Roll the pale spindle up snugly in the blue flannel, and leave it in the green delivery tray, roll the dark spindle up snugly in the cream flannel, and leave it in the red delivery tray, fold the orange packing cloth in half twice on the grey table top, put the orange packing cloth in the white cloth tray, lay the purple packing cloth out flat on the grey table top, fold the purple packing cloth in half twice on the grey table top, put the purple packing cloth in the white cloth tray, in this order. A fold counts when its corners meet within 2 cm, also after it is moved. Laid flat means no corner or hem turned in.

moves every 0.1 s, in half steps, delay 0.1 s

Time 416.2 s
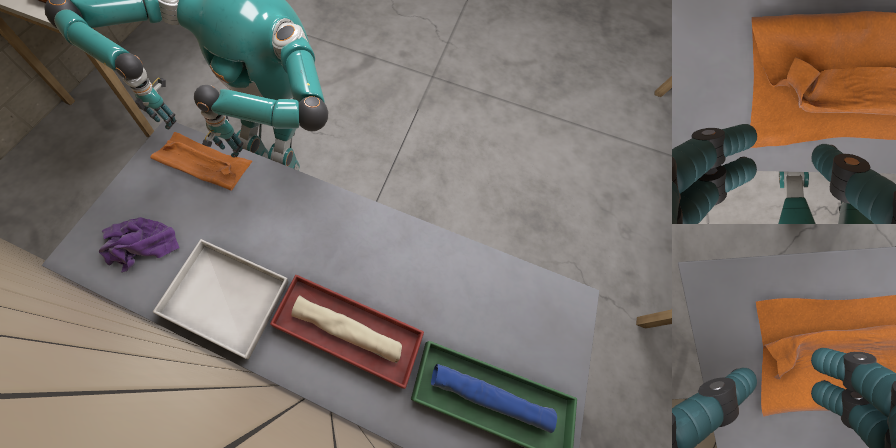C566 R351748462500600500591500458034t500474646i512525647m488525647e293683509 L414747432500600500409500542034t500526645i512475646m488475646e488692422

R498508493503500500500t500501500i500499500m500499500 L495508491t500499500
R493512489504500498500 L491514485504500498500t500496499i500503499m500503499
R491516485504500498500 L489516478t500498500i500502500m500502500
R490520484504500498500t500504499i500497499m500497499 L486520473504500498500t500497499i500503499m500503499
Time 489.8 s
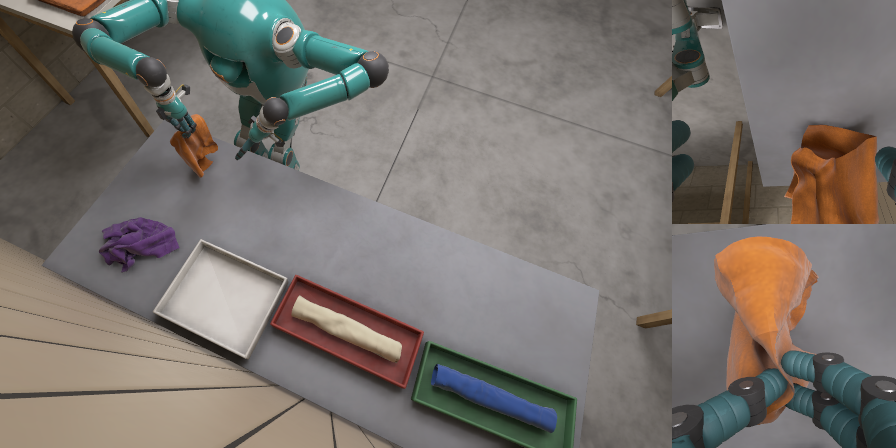C566 R383727433501600500589500454000t500493643i512507645m488506645e326679479 L434738432451585518456493411116t500567646i512434647m488435647e530679453

L490512512507474503500t500505500i500495500m500495500
L491510511507476503500i500497500
L494508508506482502500t500504500i500496500m500497500
L496506505504488501500
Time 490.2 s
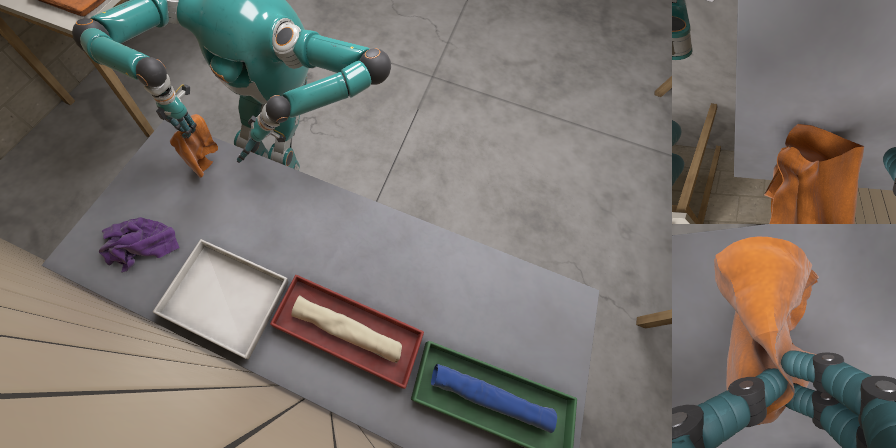C566 R383727433501600500589500454000t500493643i512507645m488506645e326679479 L432741434445583512475498403126t500572646i512428647m488428647e532678455

hold
hold
L500500500
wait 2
R498496499500504500500
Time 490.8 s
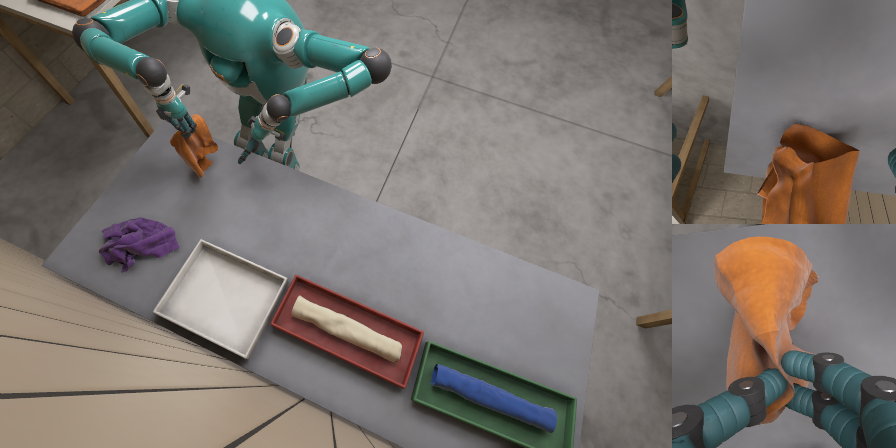C566 R383727433501600500589500454000t500493643i512507645m488506645e326679479 L431742435444582510483500401126t500575646i512426647m488426647e532678455

R497490497500508500500
R494482495500512500500
R491476495500516500500
R491472495500520500500
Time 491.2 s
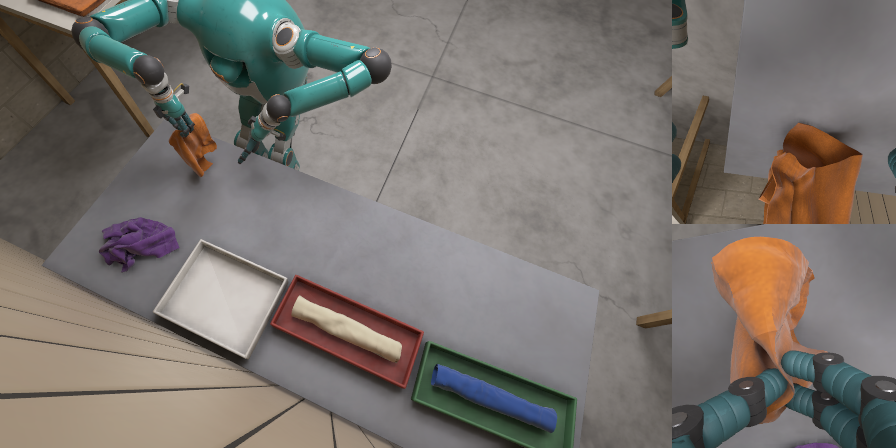C566 R382725432501600500586500448000t500493643i512507645m488506645e326678479 L431742435444582510483500402126t500575646i512426647m488426647e532678455

R489472494500524500500
R491474492500526500500e502476507
R491476492500524500500e503478505
R491478495499524502500
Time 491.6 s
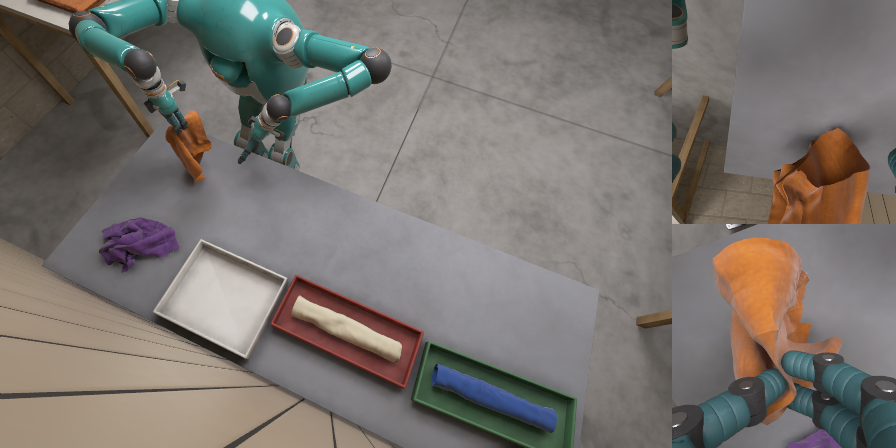C566 R380719431501600500575499434000t500493643i512507645m488506645e326674481 L431742435444582510483500402126t500575646i512426647m488426647e532678455

R490484497500524500500
R491484495500524500500
R491486495500524500500
R491486495500526500500
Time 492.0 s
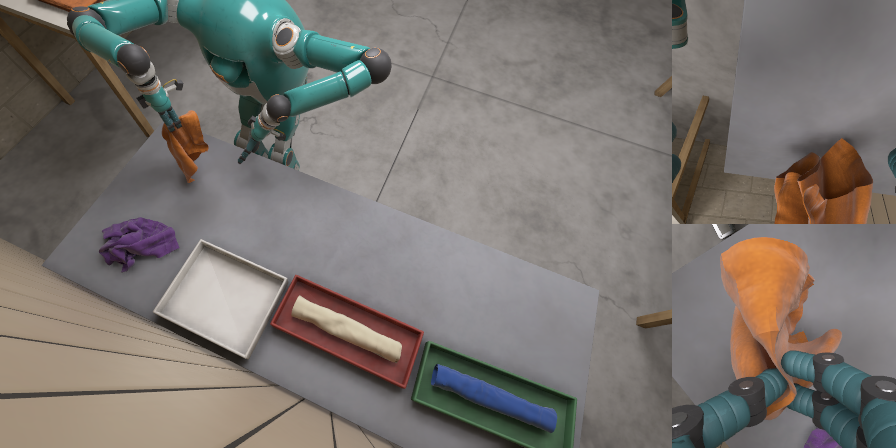C566 R378715430501600500562499422000t500493643i512507645m488506645e326672481 L431742435444582510483500402126t500575646i512426647m488426647e532679455

R491486495500526500500
R493486497500524500500
R493488497500524500500
R491488498500524500500
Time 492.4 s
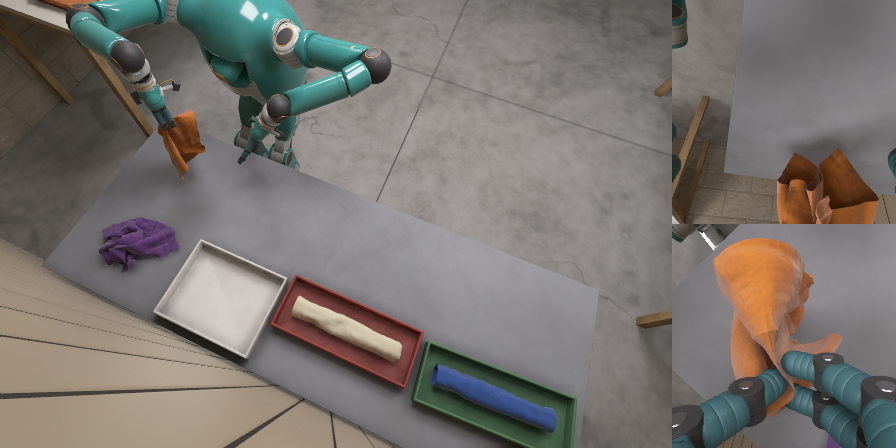C566 R376712429501600500546500411000t500493643i512507645m488506645e326670482 L431742435444582510483500402126t500575646i512426647m488426647e532678455

R491488498500524500500
R493490497500524500500
R493492497502524501500
R493490497502524501500
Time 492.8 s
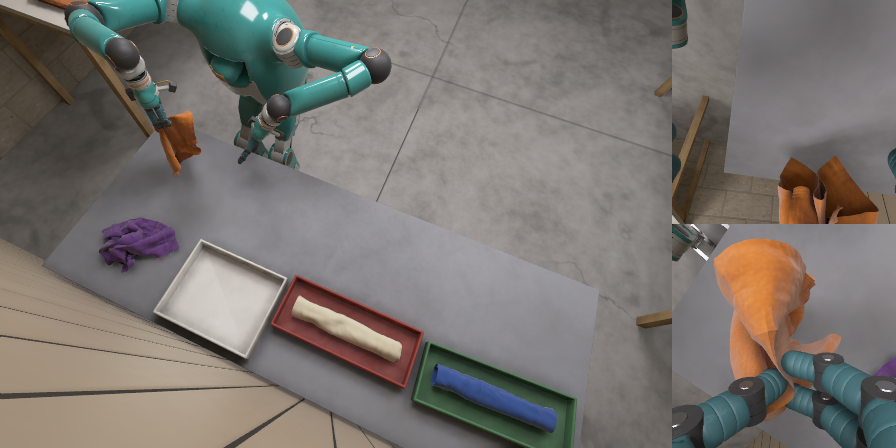C566 R374710428501600500529500404000t500493643i512507645m488506645e326669483 L431742435444582510483500402126t500575646i512426647m488426647e532678455

R494490498499524502500
R494492498499524502500
R491494498500524500500e497490507
R491496498500524500500e498490506
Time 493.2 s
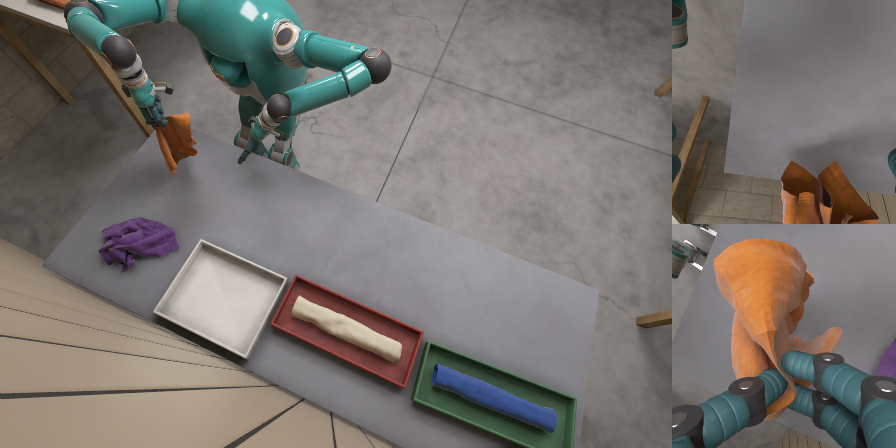C566 R372708428500600500512500401000t500493643i512507645m488506645e326667483 L431742435444582510483500402126t500575646i512426647m488426647e532678455

R494496498500524500500e497492507
R496498499500522500500
R496496499500520500500
R496500499500516500500
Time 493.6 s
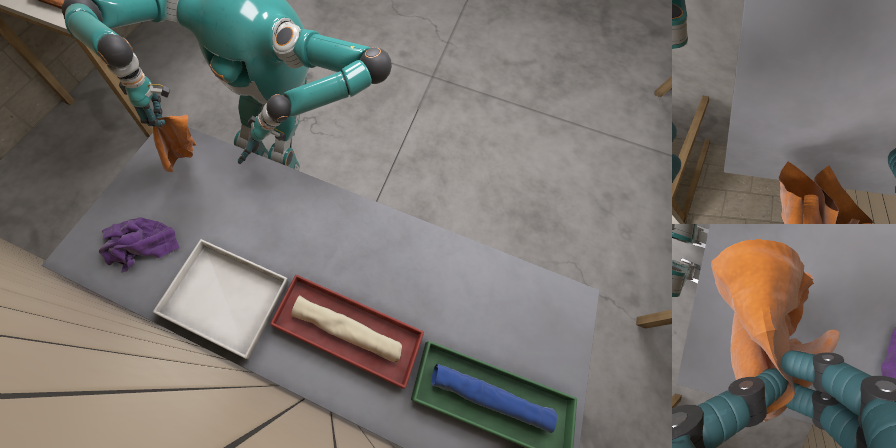C566 R371707428500600500496500400000t500493643i512507645m488506645e326665484 L431742435444582510483500402126t500575646i512426647m488426647e532678455

R497500500500510500500
hold
hold
hold
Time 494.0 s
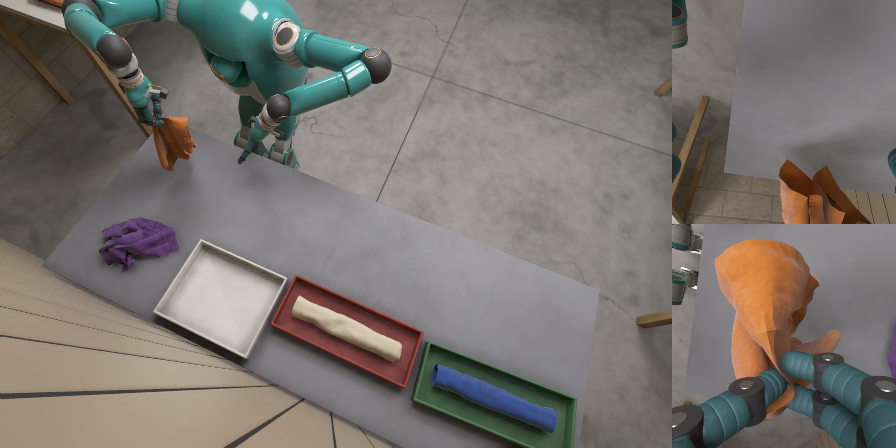C566 R371707428500600500488500401000t500493643i512507645m488506645e326665484 L431742435444582510483500402126t500575646i512426647m488426647e532678455

hold
hold
hold
hold
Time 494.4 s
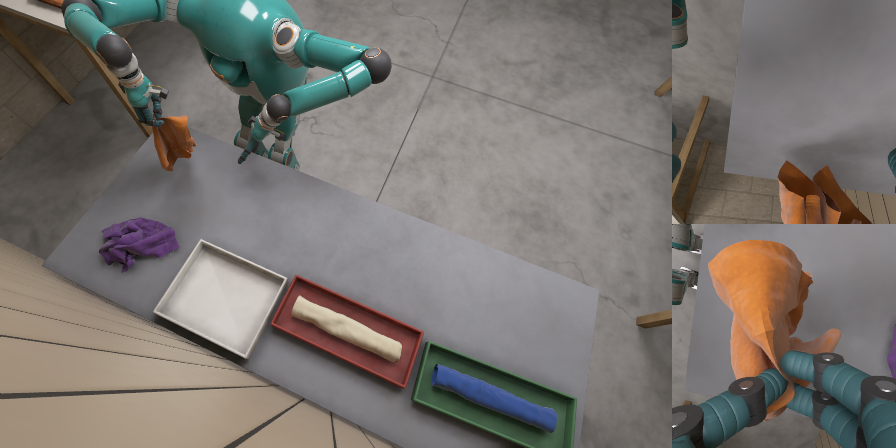C566 R371707428500600500488500401000t500493643i512507645m488506645e326665484 L431742435444582510483500402126t500575646i512426647m488426647e532678455

hold
hold
hold
hold
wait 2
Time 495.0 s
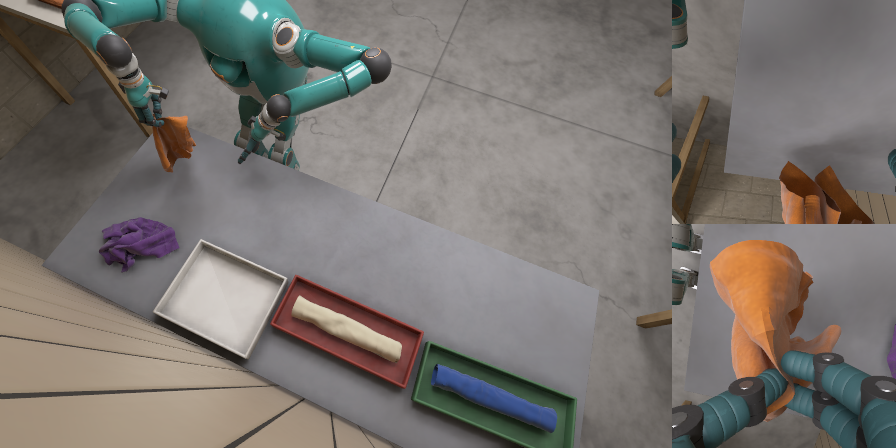C566 R371707428500600500488500401000t500493643i512507645m488506645e326665484 L431742435444582510483500402126t500575646i512426647m488426647e532678455

hold
hold
hold
hold
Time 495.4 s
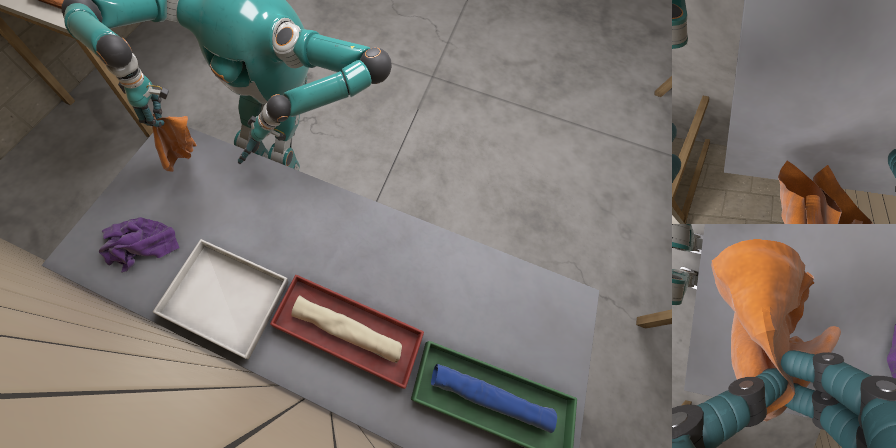C566 R371707428500600500488500401000t500493643i512507645m488506645e326665484 L431742435444582510483500402126t500575646i512426647m488426647e532678455

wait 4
Lt500499500i500501500m500501500
L497500497499500502500
L497500495498500506500t500497500i500503500m500503500
L495502491498500512500t500496502i500503501m500503501
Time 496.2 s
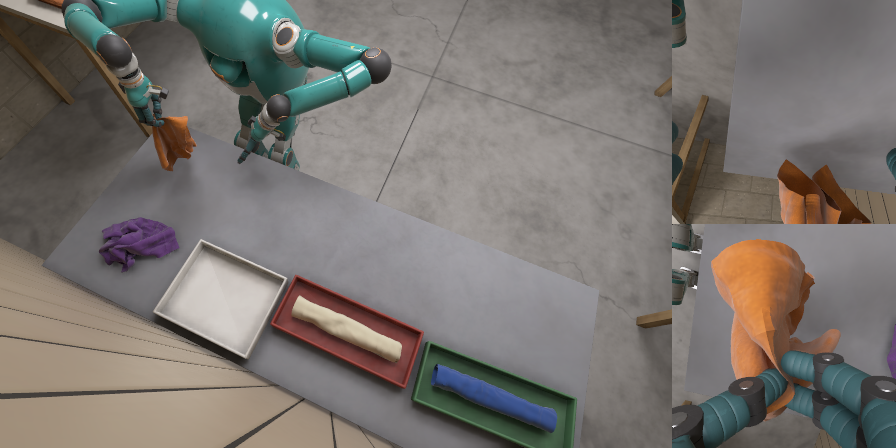C566 R371707428500600500488500401000t500493643i512507645m488506645e326665484 L430742435443581510483500402126t500574646i512427647m488427647e532678455

L493502487497500516500t500497500i500502500m500503500
L490502484496500520500t500499500m500501500
L488502483495500522500t500495501i500503501m500504501
L489502481495500522500t500497499i500503499m500504499
